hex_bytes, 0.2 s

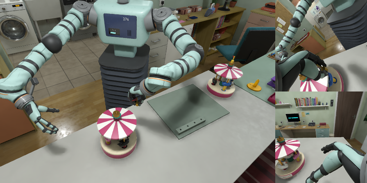R -312 516 418, 69 69 22, 27 3 -96, 81, tips 13 -11 103, 18 89 104, 3 90 106. L 11 497 503, 4 100 2, 88 -3 -48, 8, tips 13 -29 104, 21 -49 106, 5 -49 105. Base. Camera 711, 2 65 76, 100 -2 0

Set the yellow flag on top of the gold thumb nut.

8008008008008008000198008008008008008008008008006417166BF8057FC699FFF800800800800800800800800800800800800
